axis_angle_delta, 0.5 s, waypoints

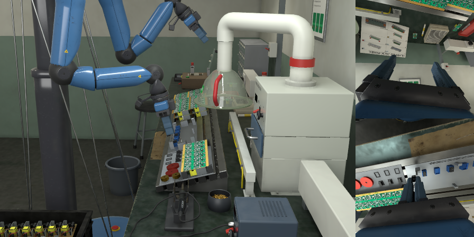R 367 -140 117, 26 -2 -96, 2 100 -1, 9. L 502 323 428, 64 16 -75, -6 98 16, 94. Base. Camera 452 -1659 608, -3 96 -28, 100 4 0

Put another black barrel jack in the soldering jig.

right position: 1.3 20.3 0.3; rotation: 0.83 0.49 0.27 0.9; gripper: 0.6
left position: 0.0 0.0 0.0
base: 0.0 0.0 0.0
